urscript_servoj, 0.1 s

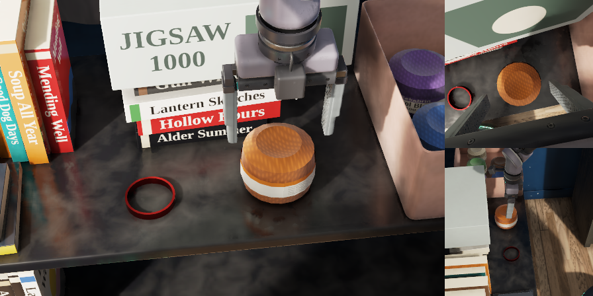R joints -6 70 70 -3 41 -55, 617 77 663, 9 8 -99, 70 -71 0, 110. Torso joints 54. Camera 57 -305 1309, 53 46 -71, 63 -78 -2
servoj([-0.0971, 1.2192, 1.2191, -0.0518, 0.7126, -0.9685])
rq_move(0)
set_torso([0.054])

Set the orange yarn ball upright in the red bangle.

servoj([-0.0990, 1.2578, 1.1849, -0.0501, 0.7074, -0.9658])
